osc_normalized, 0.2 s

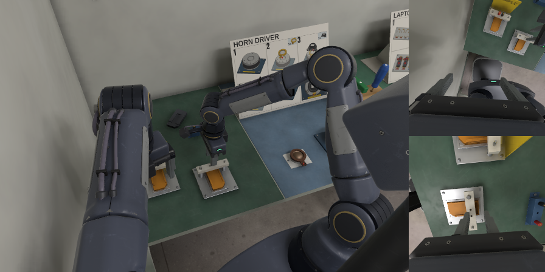R 484 -74 876, 0 0 -100, 98 -20 0, 32. L 336 193 1126, 0 0 -100, 0 -100 0, 110. Camera -36 276 1693, 56 -35 -75, -51 -86 1

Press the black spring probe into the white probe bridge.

[0.234, -0.045, 0.039, 0.000, 0.000, 0.000, 0.41, -0.002, 0.000, 0.000, 0.000, 0.000, 0.000, -1.00]
